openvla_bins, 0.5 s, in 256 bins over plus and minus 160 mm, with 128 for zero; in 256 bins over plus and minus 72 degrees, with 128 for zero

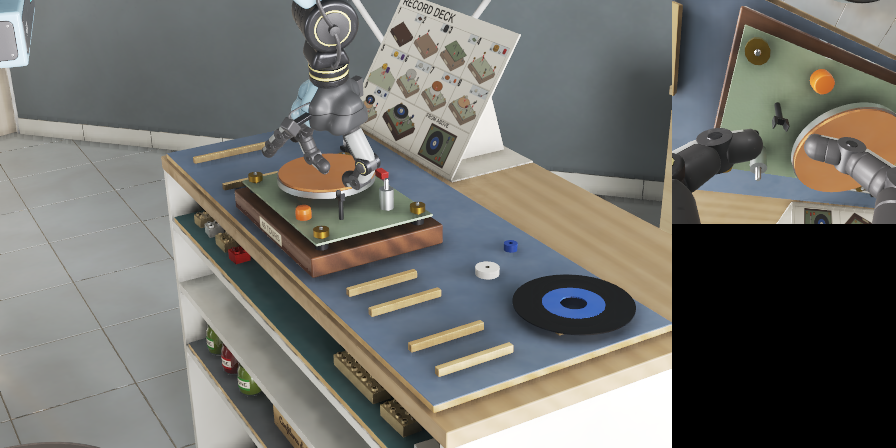R 1 -77 1687, 6 80 60, -71 -39 59, 34, tips 0 -30 159, 30 125 157, 0 27 160, -30 125 157. Base. Camera 795, -4 -90 -42

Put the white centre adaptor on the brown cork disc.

245 144 85 119 169 154 78 128 126 127 128 128 128 128 130 128 128 128 128 128 128 128
